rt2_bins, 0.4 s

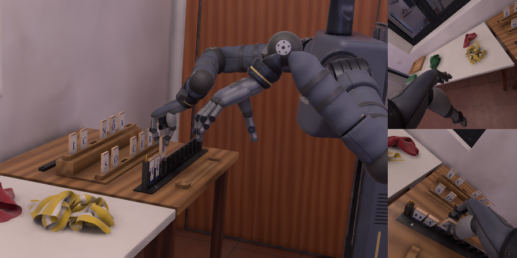R 520 -90 123, 2 0 -100, 93 -38 1, 3, tips 15 37 124, 24 54 125, 6 55 125, -10 43 56, -22 42 51. L 381 438 293, 0 0 -100, -100 0 0, 96, tips 15 12 123, 21 -106 124, 4 -106 125, -13 -107 122, -28 -104 102. Base. Camera 515 1777 654, -5 -97 -25, -100 3 6

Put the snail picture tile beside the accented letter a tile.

0 129 129 120 128 128 126 255 128 128 128 128 128 128 128 128 128 128 128 128 128 128 128 128 128 128 128 128 128 0 128 128 128 128 128 128 128 128 128 128 128 128 128 128 128 128 128 128
